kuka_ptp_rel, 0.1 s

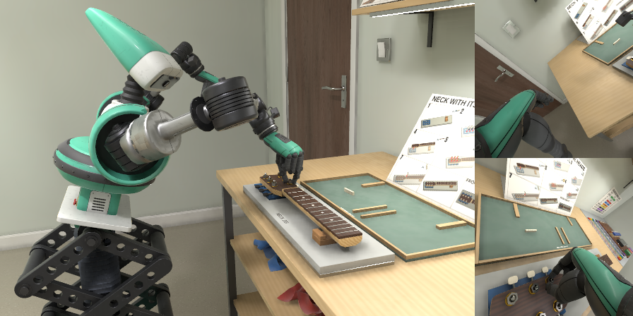R joints 138 44 -113 121 75 -95 119, 518 -172 66, 1 1 -100, 69 -73 0, 3, tips 15 33 124, 16 56 126, 7 45 63, -10 43 56, -22 42 51. L joints 112 75 -46 136 92 -104 58, 403 230 224, 0 0 -100, -100 0 0, 96, tips 15 12 123, 21 -106 124, 4 -106 125, -13 -107 122, -28 -104 102. Torso joints 114. Base. Camera 88 -1277 432, 24 94 -25, 97 -26 -5

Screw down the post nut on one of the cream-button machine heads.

R: PTP_REL {A1 1.38, A2 -3.19, A3 -1.92, A4 -3.90, A5 5.72, A6 -1.58, A7 6.96}
R: GRIP(0.0)
L: PTP_REL {A1 0.28, A2 -0.12, A3 0.18, A4 -0.10, A5 0.20, A6 -0.26, A7 0.03}
SET_torso({t1 -1.1})
